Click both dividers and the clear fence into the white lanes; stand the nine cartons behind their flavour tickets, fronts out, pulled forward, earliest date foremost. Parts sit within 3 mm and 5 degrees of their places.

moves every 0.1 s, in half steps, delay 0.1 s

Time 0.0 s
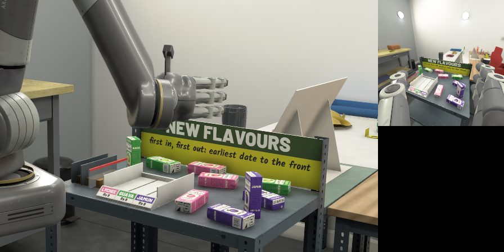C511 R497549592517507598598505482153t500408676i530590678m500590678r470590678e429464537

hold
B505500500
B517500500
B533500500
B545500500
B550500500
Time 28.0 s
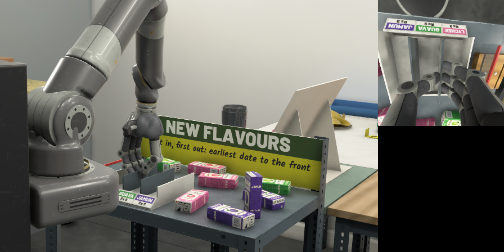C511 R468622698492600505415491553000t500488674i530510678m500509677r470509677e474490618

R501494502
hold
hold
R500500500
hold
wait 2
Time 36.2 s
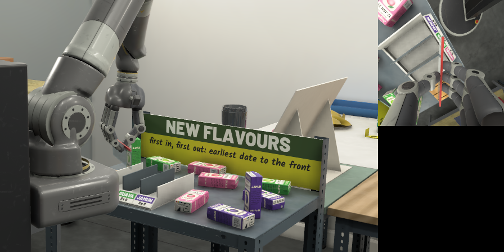C511 R457601686493600494417491445000t500488675i530509678m500510678r470510678e474481606

R529506440497436503500
R522512453497448503500
R517518467497464503500t500521489i500488495m500489495r500489495
R509520482497480503500
R504516494498492501500
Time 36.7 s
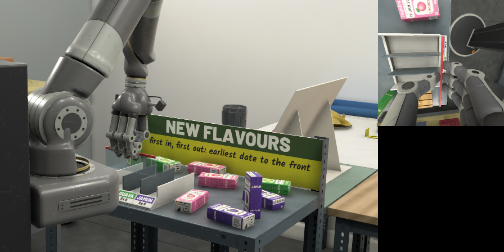C511 R462605675493599489447487416000t500488675i530509678m500510678r470510678e479481601

R502512499
R500508500
R500504500
hold
hold
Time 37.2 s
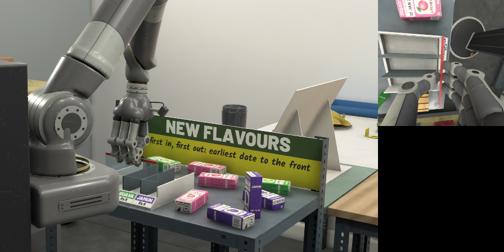C511 R463607675493599489448487416000t500488675i530509678m500510678r470510677e479482602

R498504501
R498510501500502500500
R498516501
R498520501500502500500
R498524501
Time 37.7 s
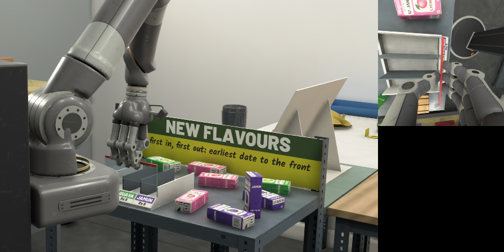C511 R462610675493599489447487416000t500488675i530509678m500510678r470510677e480483604

R500526500
R499526498
R499526498
R499526498
R499526496
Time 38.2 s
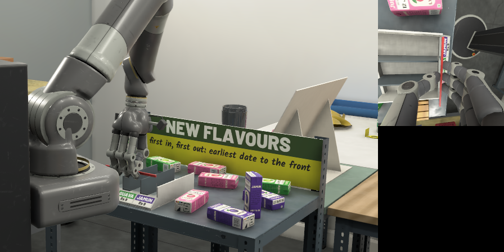C511 R462618675493599489446487417000t500488675i530509678m500510678r470510677e482487607

R499522498
R497516499
R497512499
R500508500
R500504500
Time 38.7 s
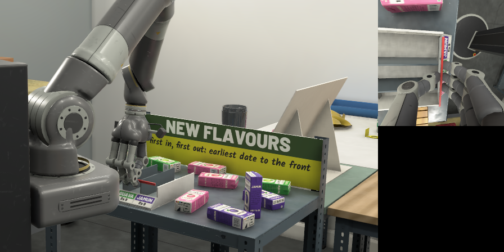C511 R462622675493599489446487417000t500488675i530509678m500510678r470510677e483489610

R500502500
hold
hold
R500504500
R500508500
R500510500
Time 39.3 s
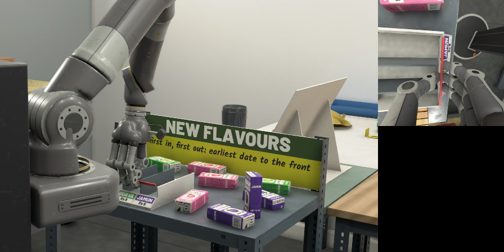C511 R462623675493599489446487417000t500488675i530509678m500510677r470510677e483489610

R498512501
R498516501
R498518501500500500500
R496522499
R496526499
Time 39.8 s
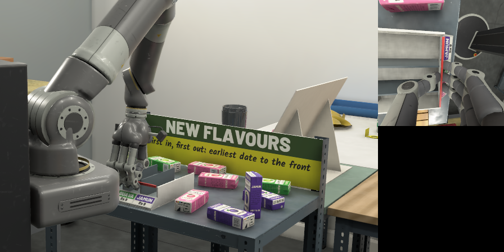C511 R462624675494599489446488417000t500489675i530510678m500510677r470511677e483490611

hold
hold
hold
R496514499
R496504499
R496498499
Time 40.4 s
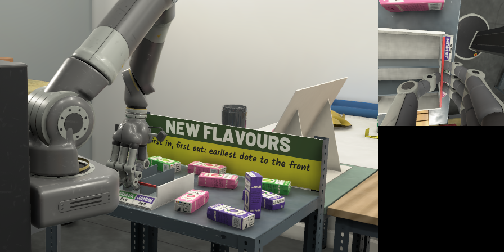C511 R462624675494599489446488417000t500489674i530510678m500511677r470511677e483490610

R496494499
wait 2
R496498499t500516493i500490496m500491497r500492497
R496500499t500506498i500497499m500497499r500497499
Rt500499500i500501500m500501500r500501500
Rt500498500i500502500m500502500r500502500
R497496499t500497500i500503500m500503500r500503500
R497486499t500496500i500504500m500504500r500504500
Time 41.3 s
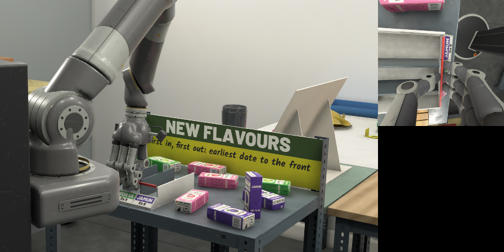C511 R462623675493599489446487417004t500486675i530512679m500513678r470513678e483489610

R499470498t500487500i500513500m500512500r500512500
R506456498t500484500i500513499m500512500r500511500
R529448492505498496500t500489500r500509500
R559450487512498492500
R582466479517496488500t500499500
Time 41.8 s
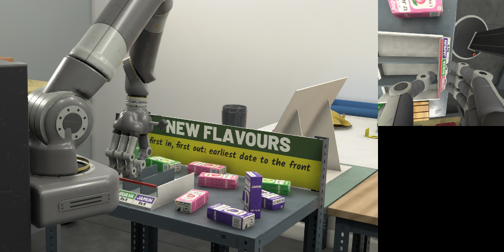C511 R466613674496600492447491416029t500472675i530525678m500525678r470524678e480482600

R597482476518496486500
R602490477518496486500
R602492477518494486500
R601492475520494483500
R601490475520496483500i500499500
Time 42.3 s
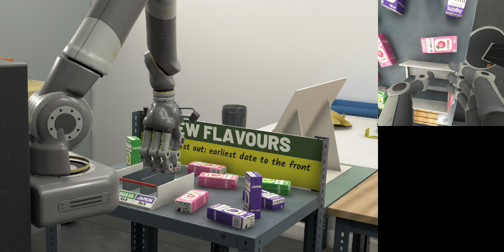C511 R494609668509599510451513414031t500472676i530526678m500526678r470525678e478475585

R594492477518496486500
R582494481516496486500
R561496486511498490500
R539496489506498494500
R523496494504500494500
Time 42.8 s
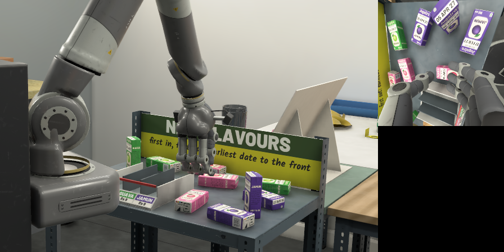C511 R515607663520595525456531416031t500472676i530525678m500526678r470525678e478473578

R514498498
hold
R502500499
hold
hold
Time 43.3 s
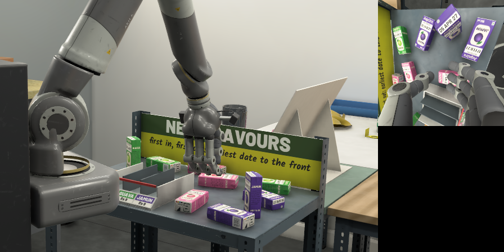C511 R518606662522594526457533416031t500472676i530525678m500526678r470525678e478473577

Ri500501501r500501500
Rt500491504i500515504m500509503r500514503
Rt500470507i500542505m500530506r500540506
Rt500449504i500575493m500546503r500572495
Rt500444498i500581478m500555497r500576483
Rt500461495i500560474
Ri500531481m500523495r500527486
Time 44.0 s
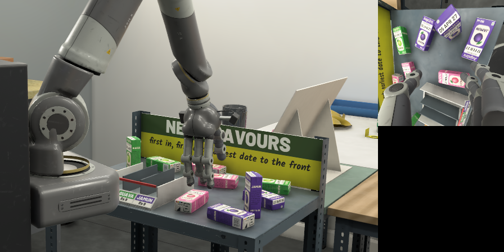C511 R518606662522594526457533416130t500423681i530604672m500576682r470599674e478473577

Rt500488495i500513490r500515489
Rr500512491
Rt500500498m500497500
R500504494497502499500t500510499m500488500r500505496
R503508489491504499500t500511500
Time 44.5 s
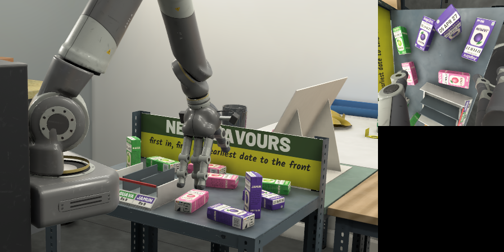C511 R518607662522594526457533416153t500410676i530624657m500588679r470624657e478473578

R503514482485508499500t500511499m500490499
R506522475480512498500t500509499m500490499
R506526468476514497500t500508500m500489500
R505528465474516498500t500506500m500488500
R505530465472516497500t500506500m500488500
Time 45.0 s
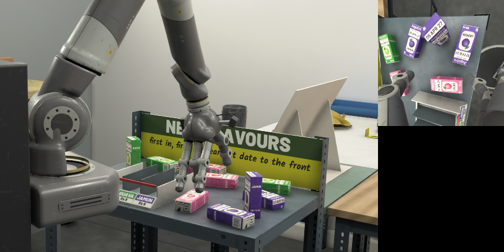C511 R519612655525597507449519416121t500425676i530624657m500569678r470623658e480476585

R507530464470516493500t500507500m500488500
R508528466472516492500t500508500m500488500
R506526468475516494500t500508500m500495500
R506522473479512494500t500509500m500495500
R504518480485510494500t500509500
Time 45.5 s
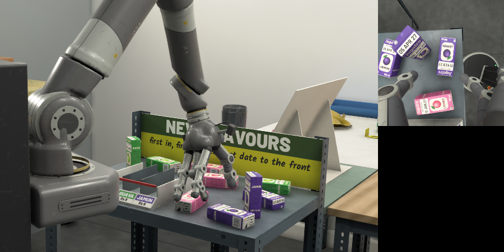C511 R521620645528594479437501422097t500434676i530624657m500555678r470623658e483482597

R502510487491506497500t500509500
R500506494493502498500t500501500i500500501m500495500
Rt500507500i500496504m500483498r500498501
R500502500t500502500i500501500m500501500r500501499
Rt500504499m500504500r500502498
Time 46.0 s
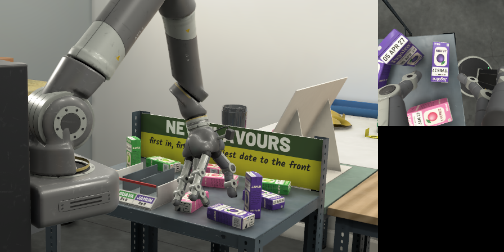C511 R522622642529591472434498425076t500444676i530623659m500543677r470620661e484484600

Rt500502500i500502498r500503497
Rt500503500m500494500r500504496
R500508500500502500500t500511500i500501499m500488500
R501520502500504500500t500512500m500488500
R501532502t500512500m500488500
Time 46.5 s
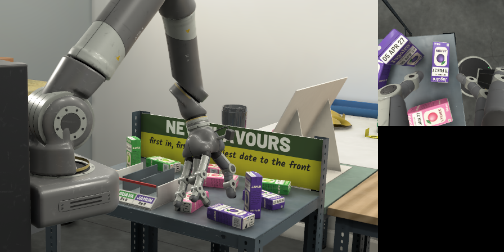C511 R522623642529591471434498425071t500449676i530622659m500543678r470620661e485485601

R501536502t500512500m500488500
R500530500t500512500m500489500
R499522498t500512500m500499500
R500514500t500501499i500501498m500498499r500504496
R500510500t500501499i500499501m500492498r500501499
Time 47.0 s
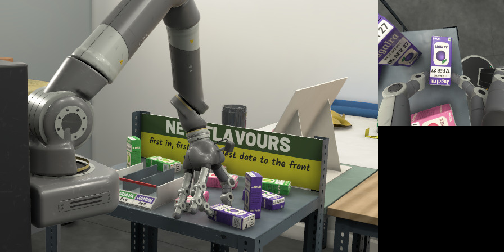C511 R522631643529591471433498426048t500464676i530622659m500535678r470620661e488489605

Rt500502498i500494505m500486496r500496503
Ri500492506m500488497r500494505
Rt500507499i500491507m500488498r500493505
Ri500492506m500490498r500496503
Ri500492505r500497502
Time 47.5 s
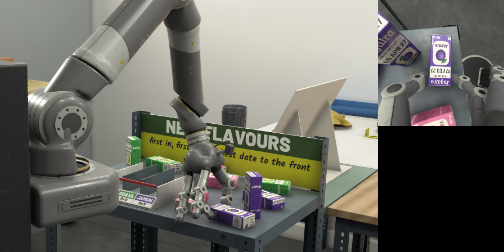C511 R522632643529591471433498426046t500462676i530612667m500531678r470611668e488490605

Ri500496503r500496503
Rr500498502
Ri500497502r500498501
Ri500499500
hold
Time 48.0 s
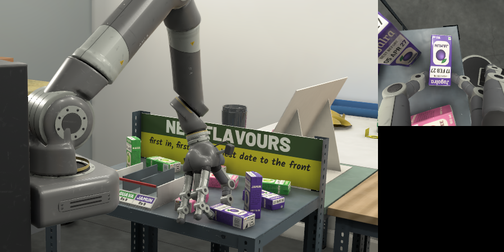C511 R522632643529591471433498426046t500462676i530607671m500531678r470606671e488490605

Ri500499500
Ri500495503
R499494498
R501486497i500494503
R504468494
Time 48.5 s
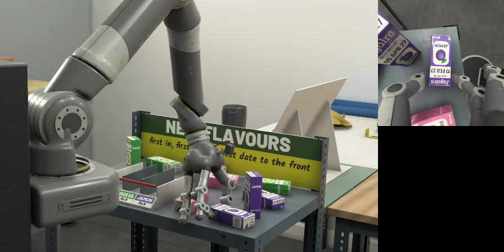C511 R522631642529591471433498426046t500462676i530602673m500531678r470602674e488489604

R510452491
R516442486i500497501
R522440482
R518452486i500497501
R513470489
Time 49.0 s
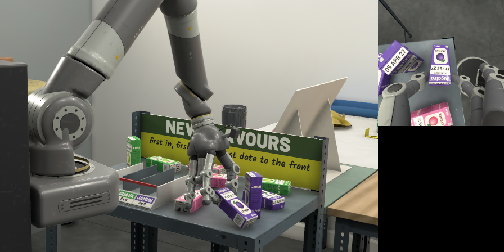C511 R526618639529591471433498426046t500462676i530597675m500531678r470602674e483481595

R508486493
hold
hold
hold
R500494500t500511498m500484496r500506496
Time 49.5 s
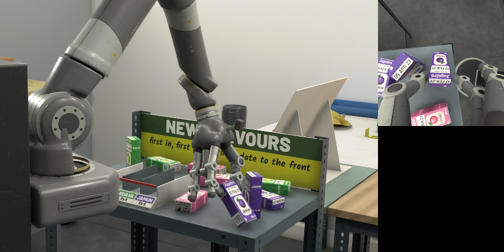C511 R527615638529591471433498426046t500462676i530595676m500531678r470602674e482480594

R498486501500502500500t500513497m500481495
R493474504504506499500t500514497m500480494
R483462512509512497500i500499500m500480494r500505497
R463452527523526494500
R442450540535542493500
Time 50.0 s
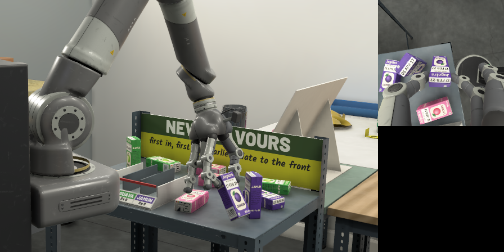C511 R523607641528593477425506434045t500463676i530594676m500530678r470606672e476475590

R432450548540552495500
R427452554544556498500
R425454554545556502500
R425456552544556505500
R425454552543558509500
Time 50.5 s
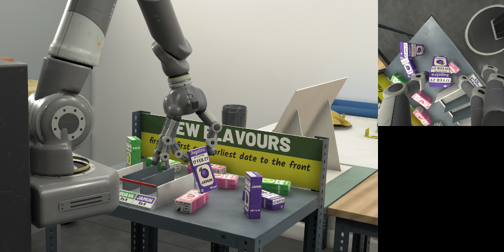C511 R503594656524597502404525487045t500463676i530594676m500530678r470608670e458467581

R425456554542558513500
R427456554543558515500
R426460552542556518500
R435480547535548518500
R449508536528536516500
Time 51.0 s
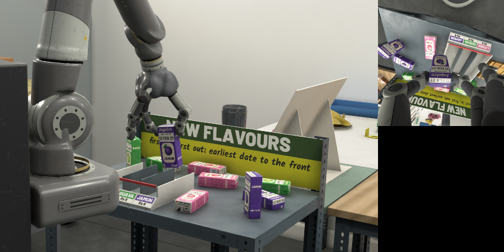C511 R483584671520594527411506545045t500463676i530594676m500530678r470608670e444463574

R473528521516520511500
R492534507506506504500
R498528501
R498520501
R500512500
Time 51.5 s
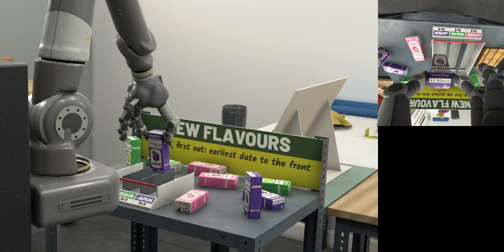C511 R480591674518593533415498553045t500463676i530594676m500530678r470608670e448464578

R501506497
R501502497
hold
hold
R499502498497500503500
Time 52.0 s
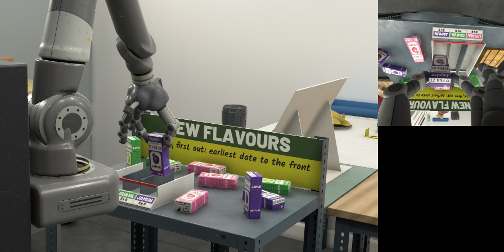C511 R480593673518593533415498553045t500463676i530594676m500530678r470608670e448464578

R497506497491500505500
R496512495486500509500
R496520493483500512500
R497532492488500508500
R496542495495500504500
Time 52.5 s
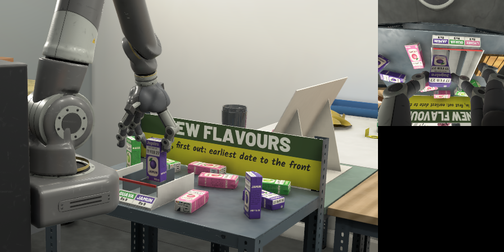C511 R479598672511597522415497553045t500463676i530594676m500530678r470608670e455466583

R496542493
R496534493
R496524493
R496518493
R496512495
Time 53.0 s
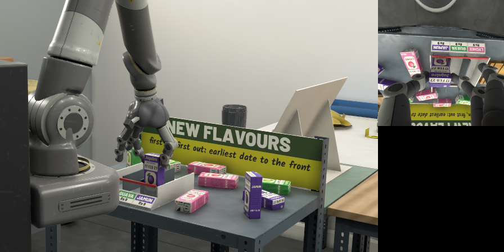C511 R478607670510597521415497553045t500463676i530594676m500530678r470608670e459468588

R499506498
R500502500
R499502498
hold
hold
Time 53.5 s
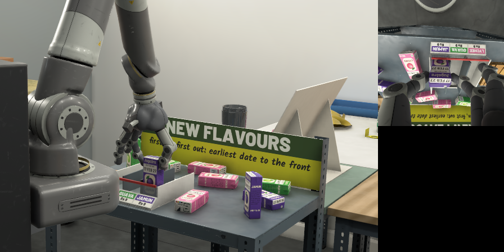C511 R477608670510597522415497553044t500463676i530594676m500530678r470608670e459469588

R502502499
hold
Rt500510498m500485496
R499504498t500503499m500495499
Rt500499500m500501500
R501504497t500498500m500502500
Rt500497500m500503500
Rt500496500m500503500
R500498500t500487500i500514493m500514500r500508494
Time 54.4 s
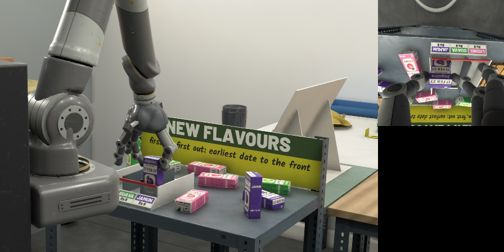C511 R477608670510597521415497553051t500460676i530594676m500534678r470608670e459469589

R500492500t500484500i500520489m500519500r500511492
R500486500t500488500i500517490m500516500r500509493
R502472499500502500500i500518488m500508500
R509458497500504500500r500505496
R538454487499512498500i500510492r500506495
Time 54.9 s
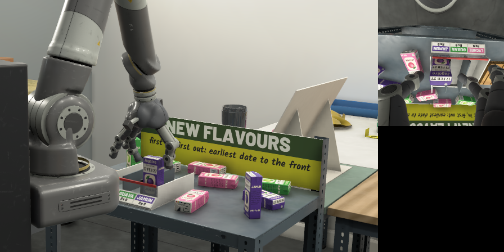C511 R478604670510597521416497554082t500446676i530618663m500552678r470614666e456467585

R571460479499524496500
R590476472500530494500i500502498r500505496
R599492469502534493500i500505496r500505496
R603498468502536493500
R603498468504534492500i500503497r500505495
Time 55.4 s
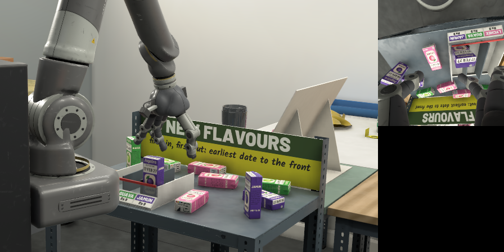C511 R503597662521596518435500576083t500446676i530624658m500552678r470621660e457466581

R603498468504534492500r500503497
R603498468505534490500
R603498468505534490500
R601498469505534490500
R594504471508530491500
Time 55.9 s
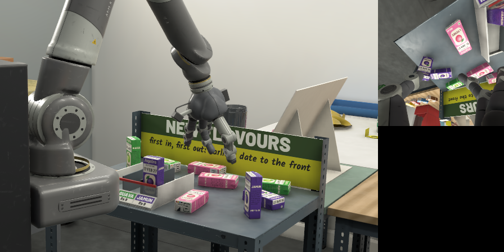C511 R529596654532594514460500592083t500446676i530625657m500552678r470624657e463468583

R578508476508526491500
R553516482504518492500
R527520493503508495500
R509518497e515506506
R502510499e509504501
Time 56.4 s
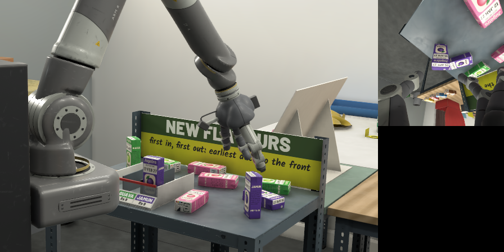C511 R545600649539591512476498597083t500446676i530625657m500552678r470624657e469471586

R497506499
R498502501
hold
hold
R500510500t500504500m500496500
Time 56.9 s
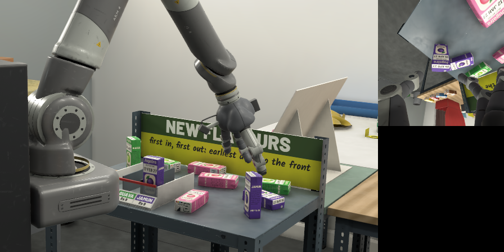C511 R545601649539591512476498597083t500446676i530625657m500552678r470624657e469471586

R499520503t500512500m500488500
R499532503
R499536503500498500500t500512500m500488500
R500532500t500512500m500488500
R500522500t500512500m500488500
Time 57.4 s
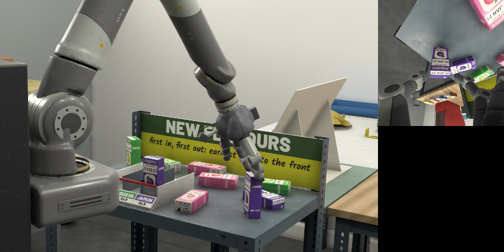C511 R544608649539591512475498597059t500458676i530625657m500539678r470624657e472474590

R500514500t500501500m500498500
R500508500t500503499i500497502m500495498r500498502
Rt500506498i500493506m500489496r500493506
Rt500509498i500493506m500485496
Ri500492506m500487497r500492506
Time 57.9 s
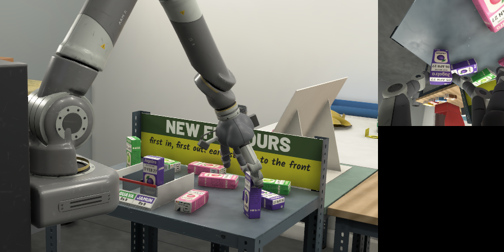C511 R544611649539591512475498597047t500463676i530619661m500533677r470619661e473474592

Rt500510498i500492506m500486497r500492506
Ri500492506r500492506
Rt500510498i500492505m500486497r500492505
Ri500492505r500492505
Ri500492505r500492505
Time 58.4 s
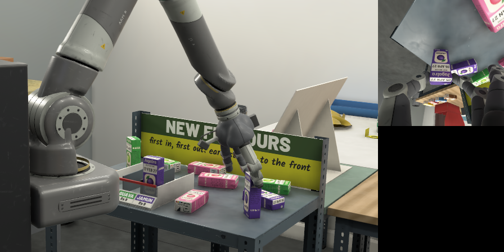C511 R544611649539591512475498597045t500464676i530608670m500532678r470608670e473474592

Ri500492505r500492505
Ri500492504r500492504
hold
Ri500495502
R500494500i500496502r500496502
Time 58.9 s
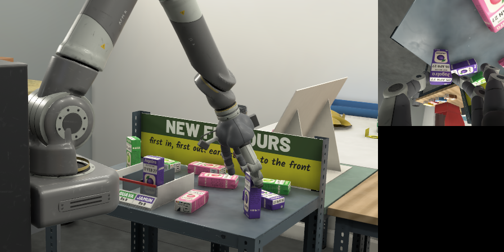C511 R544611649539591512475498597045t500464676i530598675m500532678r470598675e473474591

R498486501
R491474505500496500500
R480464511500492500500
R455462523499484503500
R431460533497476503500
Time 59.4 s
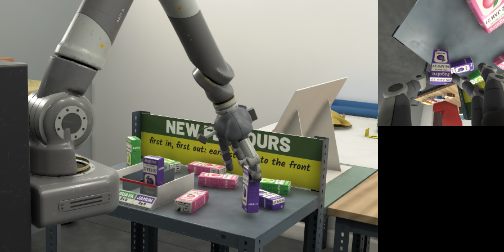C511 R541605651538591514471498596045t500464676i530594677m500532678r470595677e469471587

R417464542499470503500
R412468546499468503500
R412472546499468503500
R414472545501468502500
R412472546501466502500
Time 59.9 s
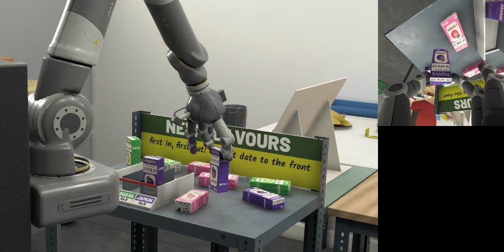C511 R516595665531592524442498582045t500464676i530594677m500532678r470595677e459467582

R412472546501466502500
R414470545503468501500
R416472545502468499500
R421476541502470499500
R432484537502476499500
